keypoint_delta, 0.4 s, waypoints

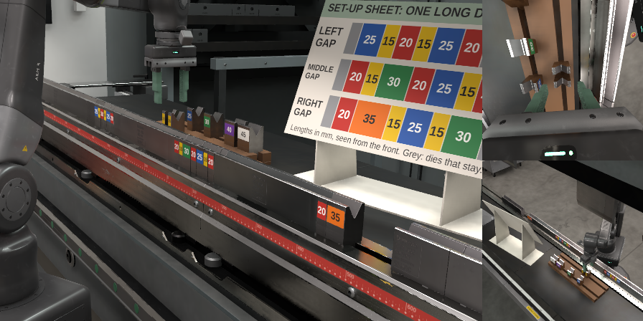R -158 225 1423, 0 100 0, -83 0 -56, 55. Base. Camera 339, 1 25 97, 100 -3 0

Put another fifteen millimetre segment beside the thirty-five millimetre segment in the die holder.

R502567499499500501499500501 B500500500
